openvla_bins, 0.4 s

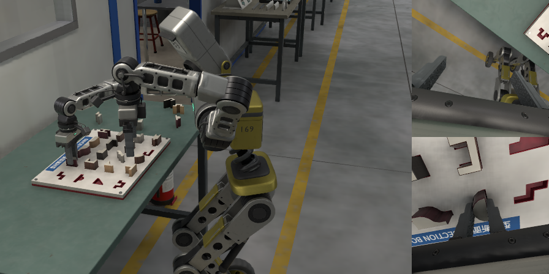R -488 82 1867, 0 90 43, -28 41 -87, 22. L -206 15 1412, 1 91 42, -7 -42 90, 110. Base. Camera 907, -1 -91 -42

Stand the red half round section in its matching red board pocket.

128 128 128 128 128 128 85 128 128 128 128 128 128 255 128 128 128
